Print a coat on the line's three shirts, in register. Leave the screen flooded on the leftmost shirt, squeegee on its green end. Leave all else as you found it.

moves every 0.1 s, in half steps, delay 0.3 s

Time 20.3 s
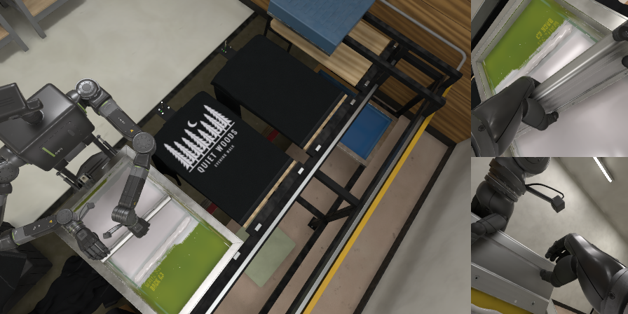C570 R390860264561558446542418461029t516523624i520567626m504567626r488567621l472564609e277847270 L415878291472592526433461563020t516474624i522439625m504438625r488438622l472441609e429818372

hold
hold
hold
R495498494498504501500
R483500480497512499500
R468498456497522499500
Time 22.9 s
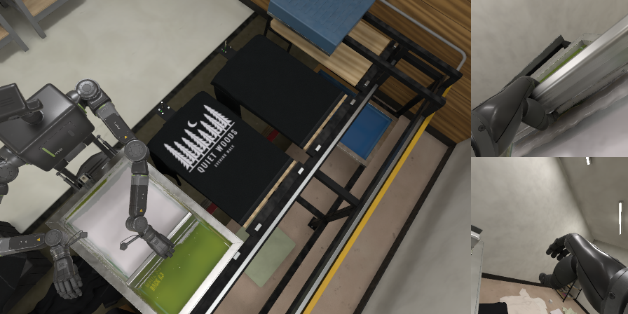C570 R372848227535558426525418448044t515517624i521576626m504576626r488577621l472579610e270835267 L450877263519597485428524565020t516474623i522439625m504438624r488439621l473441609e421821365

R502496504
Lt499472490i498520492
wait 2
L497506506500498500500
L492514511498496501500
L487522514502496504500
L482530518506498508500
L475538522511498512500
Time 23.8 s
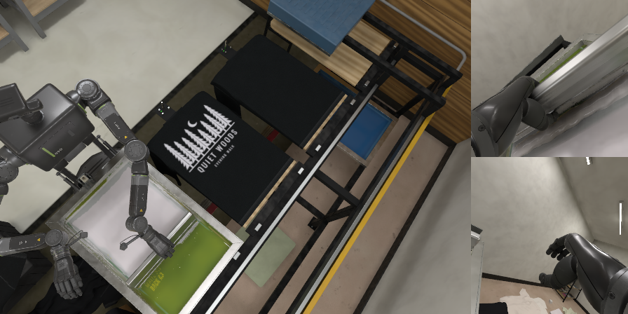C570 R372848227535558426525418448044t515517624i521576626m504576626r488577621l472579610e270835267 L450877263519597485428525564020t516474623i521439625m504438624r488439621l473441609e421821365

L473544525513498516500t503473489i499521492r500504499
L477546521
L483544515
L488544511506500512500
L488544511
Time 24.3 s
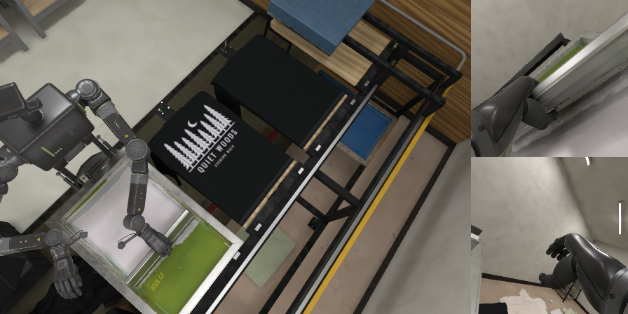C570 R372848228535557426525418448044t515517624i521576626m504576626r488577621l472579610e271835267 L447878266518598487426522564020t516470623i521435626m504435625r487436621l472440609e422822366

R503498501
L483544515
L462544531507502514500
L436546551510506515500
L422546563511506517500
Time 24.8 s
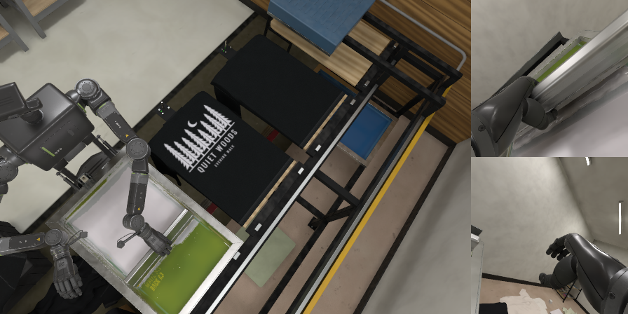C570 R372848228535557426525418448044t515517624i521576626m504576626r488577621l472579610e271835267 L447878266518598488427521565020t517469622i520433626m504434625r487435622l472440609e423822367

L420546566
L417546566e518518527
L417546566510500515500e515518524
L417546566e509524522
L418544567511500517500e506528520
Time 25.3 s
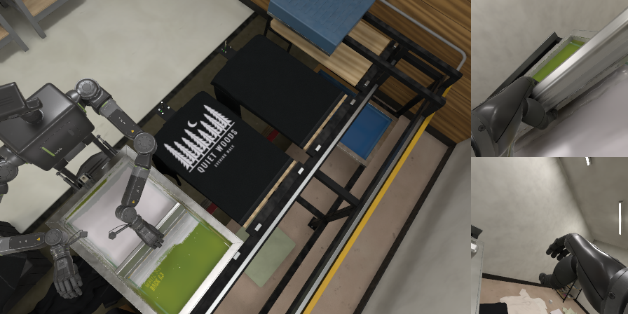C570 R372848228535557426525418448044t515517624i521576626m504576626r488577621l472579610e270835267 L433878277516598488429520567020t517468622i520433626m504433625r487435622l472440609e431823376

L418544567e503524514
L418544567e501524511
L418544567510500515500e500524509
L418542567e497530506
L417542570511500517500e494532505
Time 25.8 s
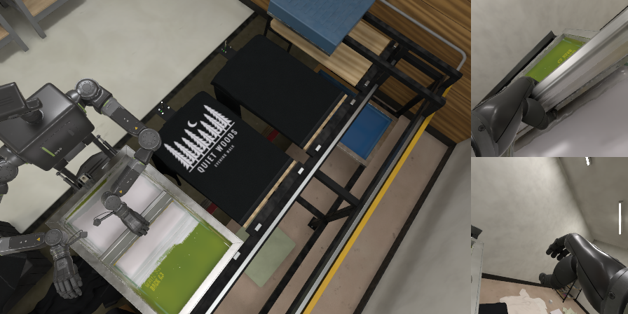C570 R372848228535557426525418448044t515517624i521576626m504576626r488577621l472579610e270835267 L416878291514598489428518568020t517468622i520433626m504433625r487435622l472440609e434824380

L416540568e490534503
L418540567511500517500e488534499
L418538567e485536497
L419538569510500515500e484538495
L419536569510500515500e480540492
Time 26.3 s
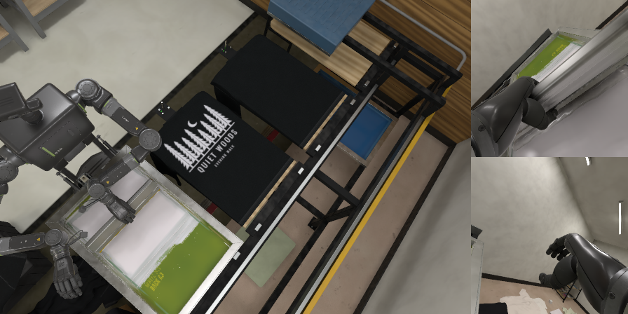C570 R372848228535557426525418448044t515517624i521576626m504576626r488577621l472579610e270835267 L400878303513599491428516568020t517469622i520433626m504433625r487435622l472440609e433826380

L419536569511500517500e477542490
L418534567e472544490
L418534567510502515500e469546487
L421532566e467546488
L436532555509500513500e471542492
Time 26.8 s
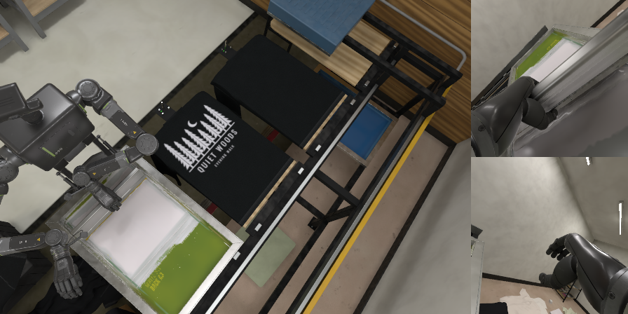C570 R372848228535557426525418448044t515517624i521576626m504576626r488577621l472579610e270836267 L383878317510599493427512567020t517469622i520433626m504433625r487435622l472440609e429830376

L454530542e480532497
L476522524e494516501
L494512510e506504508
L507506501506500511500e513494511
L510500497506500511500e519486510
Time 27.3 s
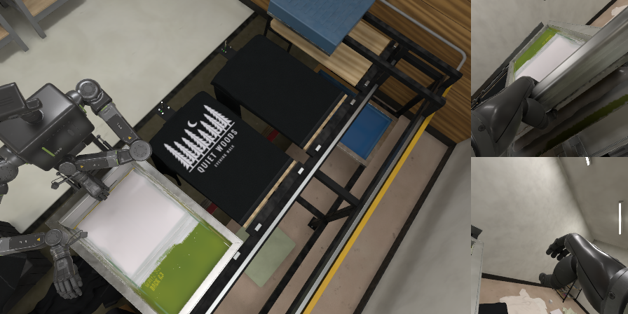C570 R372848228535557426525418448044t515517624i521576626m504576626r488577621l472579610e271836267 L367878329507600495427508568020t517468622i520433626m504433625r487435622l472440609e421835371

L508500498e513488507
Li500521492r501504499l500501500e507496505
hold
hold
L504496500502500504500t501480494i500516495m500506498r500503499e504488500
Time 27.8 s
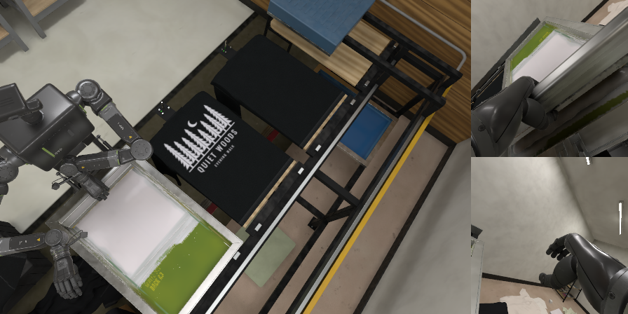C570 R372848227535557426525418448044t515517624i521576626m504576626r488577621l472579610e270835267 L369877328503600499427503568020t517471623i520436626m504436625r487437622l473441609e424832372

L508486498t500493498i500505498m500502499r500501500e511476499
L509478495500500504500t500501500i500499500m500499500r500499500l500499500e510470497
L507472496i499498500m500498500r500498500l500498500e509466495
L509464495496500500500t500501499i500498500m500498500r500497500l500497500e504454491
L511458494493500495500t500502500i500498500m500497500r500497500l500497500e504458491
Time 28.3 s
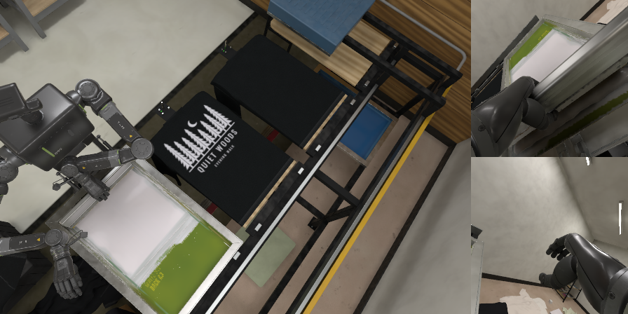C570 R372848227535557426525418448044t515517624i521576626m504576626r488577621l472579610e271835267 L369877328501600500427501569021t517472623i521436626m504436625r487437622l473442609e425830372

L510454493488500490500t499505501i500494500m500495500r500493500l500491500e498462488
L512456494487500489500t498504501i500496499l500490500
L511464494486498487500t498502501l500491500
L509474495486498487500l500495500
L504486498l500498500
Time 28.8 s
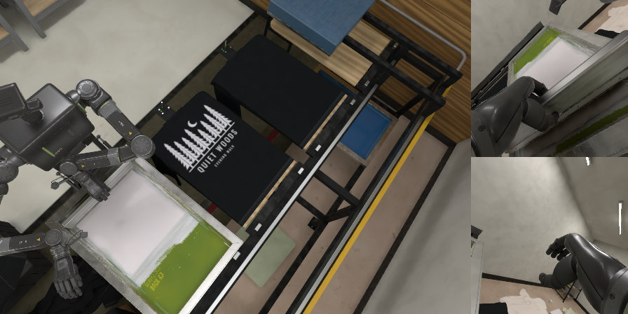C570 R372848227535557426525418448044t515517624i521576626m504576626r488577621l472579610e271835267 L372866326504600494427507568031t517476623i520430626m504431625r487431622l473434609e427819370

hold
Li501501500
hold
hold
hold
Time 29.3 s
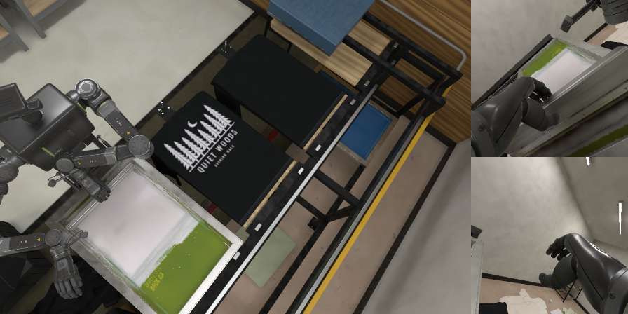C570 R372848227535557426525418448044t515517624i521576626m504576626r488577621l472579610e271835267 L374862324511599487428517567033t515477624i521429625m504429625r487428622l472427609e426816369

L501500502
hold
L502500504i500502501
L500500504
Li499502500
hold
Lt500496500i500503499m500505500r500505500l500505500
Li500502500
Lm500505500r500505500l500505500
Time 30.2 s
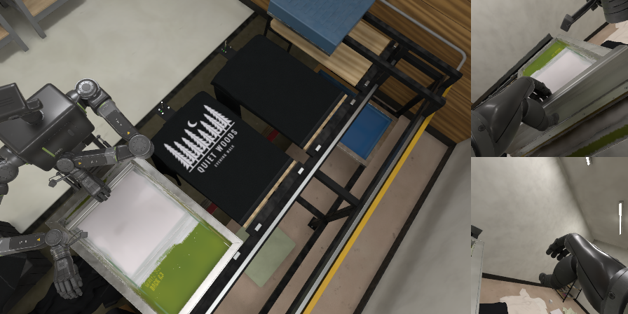C570 R372848227535557426525418448044t515517624i521576626m504576626r488577621l472579610e271835267 L374862324511599487427517567033t515477624i521430626m504429625r487428622l472427609e426817369

Lt500497500m500505500r500505500l500502500
Lt500495499i500504499m500502499r500505500l500501500
Lt501481495i500511497m500504498r500503499l500501500
Lt503469489i500517495m500507497r501505498l500502500
Lt503467487i499516495m500508497r501506498
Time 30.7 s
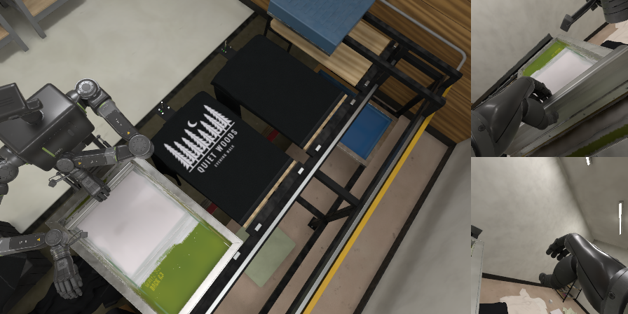C570 R372848227535557426525418448044t515517624i521576626m504576626r488577621l472579610e271835267 L374862324511599487428517567026t515475624i521432626m504435626r487435622l472432609e426817369

L507500496506500503500t503467486i499518494m500510496r501505498l500503500e506488503
L519504485515500512500e516472514
L531508477522498520500l501503499e526466525
L536512474525498526500t503468487l501504499e529466530
L536518474525498526500e523480527
